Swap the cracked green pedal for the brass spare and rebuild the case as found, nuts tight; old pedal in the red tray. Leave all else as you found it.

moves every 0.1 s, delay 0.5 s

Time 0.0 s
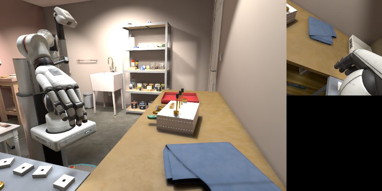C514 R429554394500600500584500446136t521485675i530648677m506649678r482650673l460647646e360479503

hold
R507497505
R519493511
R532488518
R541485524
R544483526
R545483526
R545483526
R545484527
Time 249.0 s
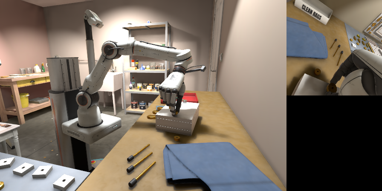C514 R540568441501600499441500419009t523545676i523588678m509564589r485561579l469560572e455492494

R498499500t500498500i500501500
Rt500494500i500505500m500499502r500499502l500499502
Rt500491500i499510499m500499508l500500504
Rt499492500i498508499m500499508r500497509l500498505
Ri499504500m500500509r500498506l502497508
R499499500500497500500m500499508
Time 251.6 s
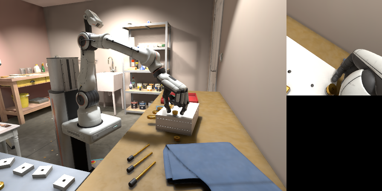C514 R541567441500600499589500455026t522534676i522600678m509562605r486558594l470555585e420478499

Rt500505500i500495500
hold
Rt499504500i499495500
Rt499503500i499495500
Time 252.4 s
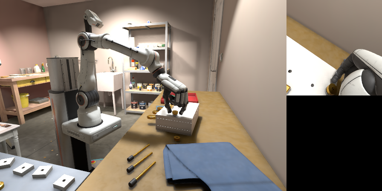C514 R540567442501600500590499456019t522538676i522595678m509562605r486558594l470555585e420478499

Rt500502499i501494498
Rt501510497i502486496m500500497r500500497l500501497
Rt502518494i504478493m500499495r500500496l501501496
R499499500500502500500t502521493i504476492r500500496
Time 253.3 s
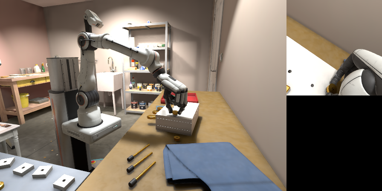C514 R541568441501600500590499456010t521544676i522587678m509562602r486558591l470556582e420478499

R498499500499523501500
R498499500499523501500m500500496r500501496l500501497
R498499501500523501500
R498499501500523501500i503478493m500501497r500502497l500501498
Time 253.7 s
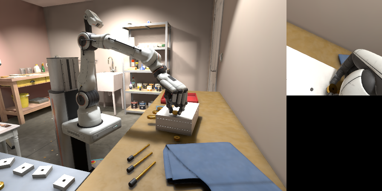C514 R541568441501600500577500436009t519545676i522587678m510562597r486558586l470557578e420478499

R498499501500523501500
R498499501500523501500
R498499501500523501500
R498499501500523501500
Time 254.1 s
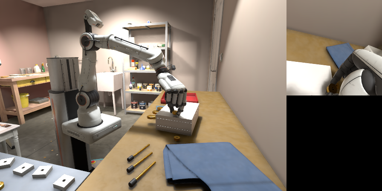C514 R541568441501600500551499414009t521544676i522587678m510562592r486559582l469558575e423479500

R498499501500523501500
R498499501500523501500
R498499501501524500500
R498499501501524500500
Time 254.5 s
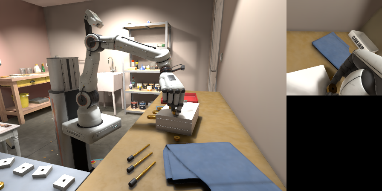C514 R541568441501600500518500402009t521545676i522587678m510563589r486560580l469559573e431481499

R498499501501523501500
R498499502501523501500
R499499500500496500500
Rt506520494m499501500r499501499
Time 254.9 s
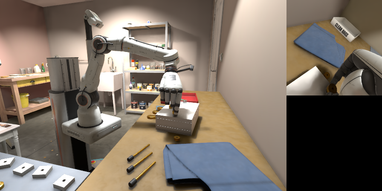C514 R541568441501600499484499401009t521545676i522587678m510563589r486560580l469559573e441484497

hold
hold
hold
Rt503515496i503483495
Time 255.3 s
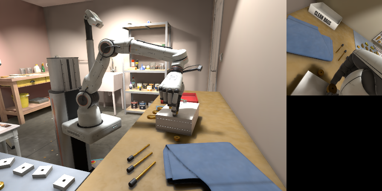C514 R540568441501600499451500413009t520545676i522587678m510563589r486560580l469559573e451489495

Rt501505499i501494499
Rt500499500i500501500
Rt500499500
Rt500498500i499501500
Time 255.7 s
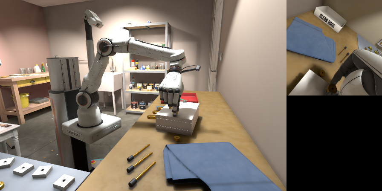C514 R540568441501600499462499408011t522544676i522587679m509564589r485561579l469559572e448487496

Rt500498500i499502500
Rt500494500i499507499m500499502r500499502l500499502
Rt500491500i500512499m500501505l500500504
R498499500t500494500i500508499m500500507r500497509l500499505
Rm500496508r500498506l502497508
R498499500500497499500i500499500m500498509r500499504
R499499500500481500500r500498505l501499503
R499498499500464500500m500502505l500500503
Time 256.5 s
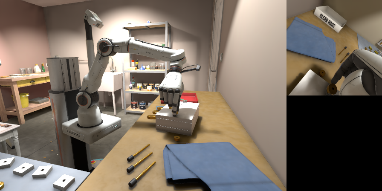C514 R541568441501600499462500407019t522539676i521594678m509563590r486560580l468559573e448487496

R499498500500455500500m500500503r500499504
R498498500499454499500m500500503r500501502
R499498501499458498500r500501502
R499498501500463498500l501499501
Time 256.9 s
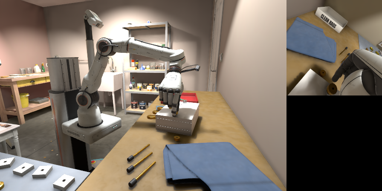C514 R541568441502600499467500406025t521534676i521600678m509561601r486558587l470556581e447487496

R499498500500467499500
R499498499500471499500
R499498499500476498500
R498498500500477498500
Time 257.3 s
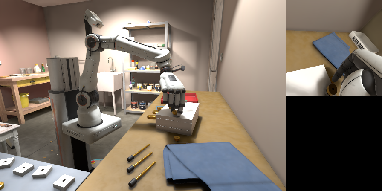C514 R541568441500600499532499405025t521534676i521600678m509561605r486557592l469556584e430481499

R498499500500477499500
R499499499500478499500
R500499499501479499500
R499498500501478499500
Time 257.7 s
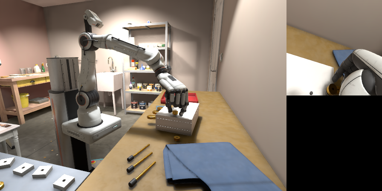C514 R541568441500600499572499430025t521534676i521600678m509562605r486557594l470555585e421479500

R499499500500477500500
R499499500500476500500
R500499500501475499500
R500499500501473499500
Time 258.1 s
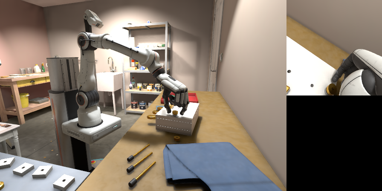C514 R541568441501600498591498458025t521534676i521600678m509562605r486557594l470555585e419478499

R499499500501472500500
R499499500501468500500
R499499500501464500500
R499500500501472501500
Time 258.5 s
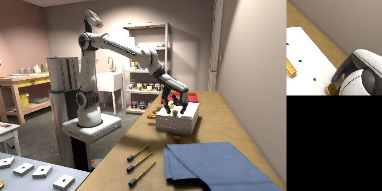C514 R541567441501600498600499492025t521534676i521600678m509562605r486557594l470555585e422479496

R499500500501487501500
hold
hold
hold
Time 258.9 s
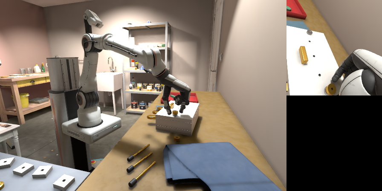C514 R541567441502600498593499537025t521534676i521599678m509562605r486557594l470555585e429482488

hold
R499499500t500502500i500497500
Rt500504500i500496500
Ri500496500
Rt500503500i500496500
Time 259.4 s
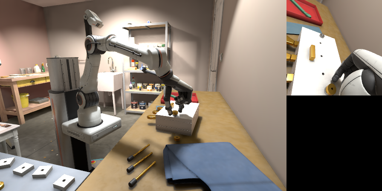C514 R541567441502600498584499554025t521534676i521599678m509562605r486557594l470555585e435485483

Rt500503500i500496500
Ri500495500
Rt500503500i500495500
Rt500503500i500495500
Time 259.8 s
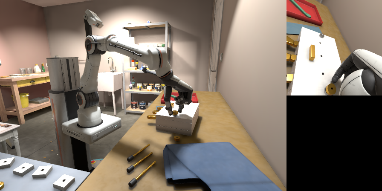C514 R541567441501600499584499554021t522537676i522597678m509562605r486557594l470555585e435485483

Ri500495500
Rt499498500i500495500
Rt500504499i501495498
Rt501513497i502488496m500500496r500501497l500501497
Rt502521494i503481493m500499495r500500496l501500496
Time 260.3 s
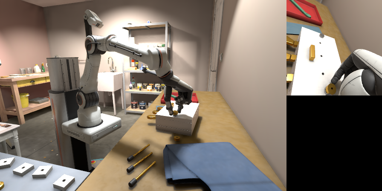C514 R541567441501600499584499554015t522540676i522591678m509562605r486557594l470555585e435485483

Rt501521494i503479493m500500495r500500496l501501496
R499499500500502500500t501521494m500500495r500500496l501501496
R499499500500511500500m500500495r500500496l501501496
R499499500500521499500m500500496r500501496
R499499500500524499500m500500496r500501496l500501497
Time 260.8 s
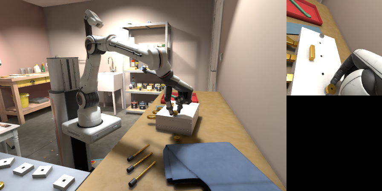C514 R541568441501600499584499554012t522541676i522587678m509562605r486557593l470555584e435485483

R499498500500524499500t504521494m500500496r500501496l500501497
R499498499500524499500
R499498499499524499500t509521494m500500496r499501497l500501497
R499499499499525500500
